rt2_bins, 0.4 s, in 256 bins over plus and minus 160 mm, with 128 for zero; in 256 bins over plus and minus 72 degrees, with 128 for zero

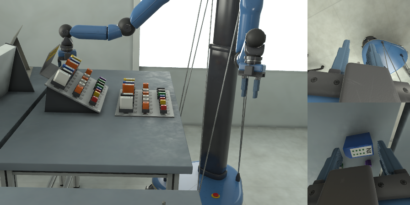R 487 -613 57, -1 0 -100, 82 -58 -1, 72. L 360 384 143, 17 10 -98, 12 -99 -8, 36. Base. Camera 1663 950 588, -73 -59 -34, -64 77 4

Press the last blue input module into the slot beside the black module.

0 128 129 117 127 128 128 168 128 128 128 128 128 128 158 128 128 128
